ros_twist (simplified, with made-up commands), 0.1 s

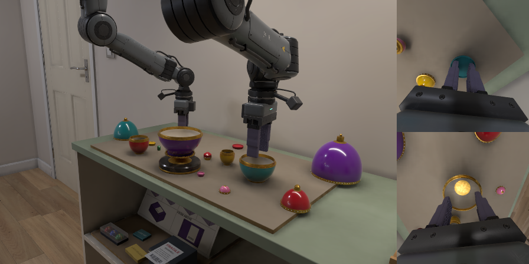R 296 -182 94, 0 0 -100, -94 -34 0, 52. L 384 298 28, 0 0 -100, 77 64 0, 21. Base. Camera -273 -694 335, 57 78 -26, 81 -59 2

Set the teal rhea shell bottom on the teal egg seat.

right_twist: {linear: {x: 0.000, y: 0.000, z: 0.000}, angular: {x: 0.00, y: 0.00, z: 0.00}}
right_gripper: {position: 0.052}
left_twist: {linear: {x: -0.005, y: -0.008, z: 0.072}, angular: {x: 0.00, y: 0.00, z: 0.00}}
left_gripper: {position: 0.025}
cmd_vel: {linear: {x: 0.000, y: 0.000}, angular: {z: 0.00}}
